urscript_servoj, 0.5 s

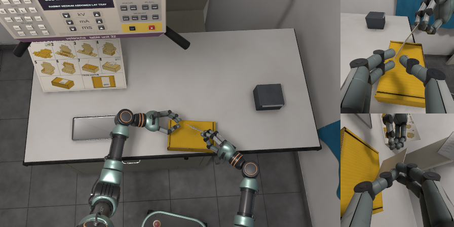R joints 3 -2 88 76 -60 -61, 547 -21 974, 49 85 -17, 42 -6 91, 0, tips 0 -5 145, 12 5 146, -12 5 146. L joints 20 10 70 78 -79 4, 578 108 958, 24 -90 -36, -97 -26 0, 6, tips 0 12 145, 12 -11 147, -12 -11 147. Torso joints 811. Base. Camera 171 57 2234, 33 7 -94, 22 -98 1
servoj([0.0437, -0.0427, 1.5357, 1.3308, -1.0543, -1.0650]) # right
rq_move(255) # right
set_thumb([0.000, -0.005, 0.145]) # right
set_index([0.012, 0.005, 0.146]) # right
set_middle([-0.012, 0.005, 0.146]) # right
servoj([0.3458, 0.1767, 1.2198, 1.3633, -1.3813, 0.0710]) # left
rq_move(242) # left
set_thumb([0.000, 0.012, 0.145]) # left
set_index([0.012, -0.011, 0.147]) # left
set_middle([-0.012, -0.011, 0.147]) # left
set_torso([0.811])
set_base([0.000, 0.000, 0.0000])

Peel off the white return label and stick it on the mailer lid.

servoj([0.0295, -0.0463, 1.5285, 1.3479, -1.0350, -1.2344]) # right
rq_move(254) # right
set_thumb([0.000, -0.004, 0.144]) # right
set_middle([-0.012, 0.003, 0.145]) # right
servoj([0.3467, 0.1763, 1.2190, 1.3630, -1.3811, 0.0706]) # left
set_thumb([0.000, 0.013, 0.145]) # left
set_base([0.000, 0.000, -0.0001])
